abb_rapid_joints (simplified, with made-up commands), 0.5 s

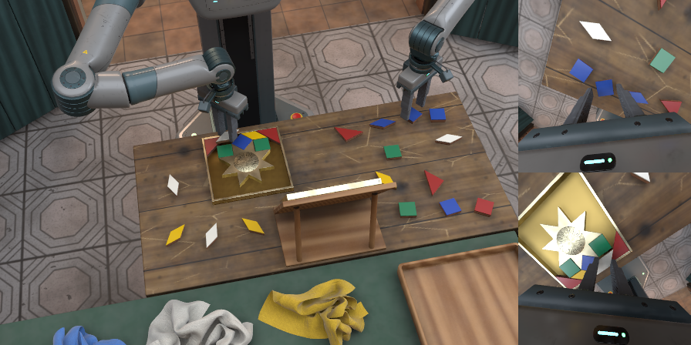R joints 83 31 -97 131 -102 86 -34, 422 -96 45, 0 0 -100, -71 -71 0, 28. L joints 90 77 -105 125 -100 77 -97, 440 422 36, 0 0 -100, 55 -83 0, 57. Torso joints 669. Base. Camera 1609 -151 1471, -59 7 -81, 18 98 -5
T_ROB_R: MoveAbsJ [83.1,31.1,-97.0,131.3,-101.5,86.0,-34.0], v10, fine, tool0;
T_ROB_R: g_MoveTo 27.9;
T_ROB_L: MoveAbsJ [89.6,76.7,-105.2,125.3,-99.5,77.3,-96.8], v10, fine, tool0;
T_ROB_L: g_MoveTo 56.8;
Set_torso [669.4];
Set_base [0.0,0.0,0.0];

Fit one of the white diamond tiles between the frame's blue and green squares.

T_ROB_R: MoveAbsJ [81.9,31.0,-97.6,130.7,-103.0,85.7,-33.8], v20, fine, tool0;
T_ROB_R: g_MoveTo 24.2;
T_ROB_L: MoveAbsJ [88.3,76.1,-105.6,124.5,-100.5,76.0,-96.3], v20, fine, tool0;
